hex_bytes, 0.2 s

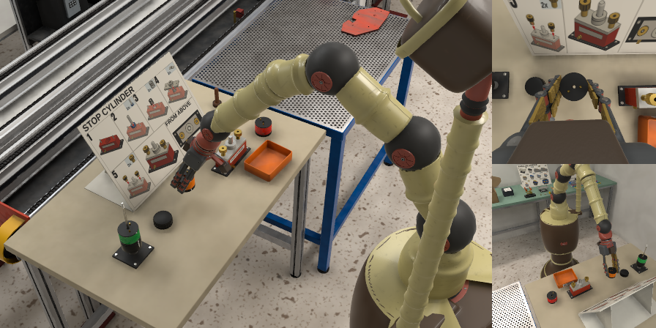R -197 1299 1274, -37 90 21, 50 0 87, 54. Base. Camera 1383, -1 70 72, 100 2 0

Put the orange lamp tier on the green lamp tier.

8667FF72980E8047DBAAE800800800
